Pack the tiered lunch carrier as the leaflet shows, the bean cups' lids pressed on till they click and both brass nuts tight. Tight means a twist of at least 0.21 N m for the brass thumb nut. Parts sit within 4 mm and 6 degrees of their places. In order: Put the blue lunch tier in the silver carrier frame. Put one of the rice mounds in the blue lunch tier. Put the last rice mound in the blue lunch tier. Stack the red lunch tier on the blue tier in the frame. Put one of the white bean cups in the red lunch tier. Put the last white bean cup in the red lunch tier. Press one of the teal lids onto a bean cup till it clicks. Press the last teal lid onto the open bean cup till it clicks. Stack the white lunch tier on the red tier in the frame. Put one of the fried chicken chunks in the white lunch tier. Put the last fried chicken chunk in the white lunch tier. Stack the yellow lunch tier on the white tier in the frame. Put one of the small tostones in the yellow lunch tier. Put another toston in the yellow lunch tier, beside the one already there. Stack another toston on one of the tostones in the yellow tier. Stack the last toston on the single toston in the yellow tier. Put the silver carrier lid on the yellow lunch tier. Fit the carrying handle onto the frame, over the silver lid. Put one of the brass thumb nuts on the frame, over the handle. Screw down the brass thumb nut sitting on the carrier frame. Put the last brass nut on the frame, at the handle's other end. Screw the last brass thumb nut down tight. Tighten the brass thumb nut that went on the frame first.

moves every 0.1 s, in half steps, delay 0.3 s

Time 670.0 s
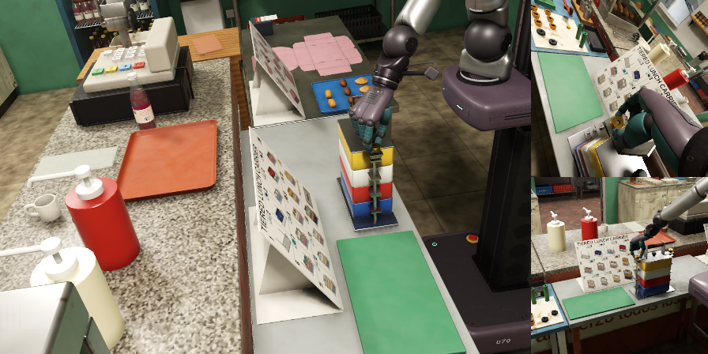C534 R547653498500600500427500432010t510529623i517562625m507545562r490543556l478542551e617543561

R505500503500486500500t499499500i500501500
R504500504500482500500t500497500i501503500
R503498503500482500500t501493500i501506500m500500501r500499501l500500501
R503498503t503493501i499507500m500499505r500498504l500498504
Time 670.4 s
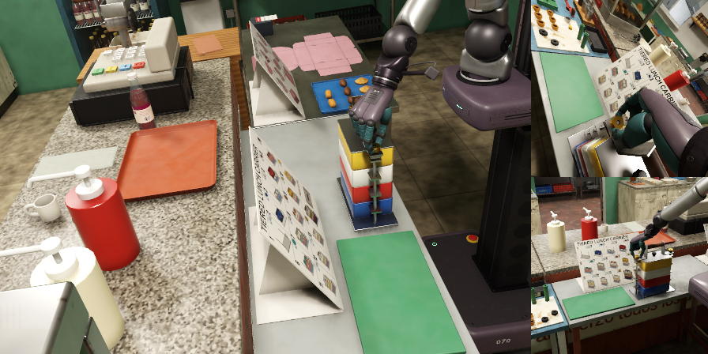C534 R547653498500600500428500430011t511528624i516563625m507545562r490543556l478542551e616543562

Rt503496501m500498507l500499503
Rt503499501i498502500m500498508r500498506l501498505
Rt502501500m500500506r500500504l500500503
Rm500500504r500500504l500500503
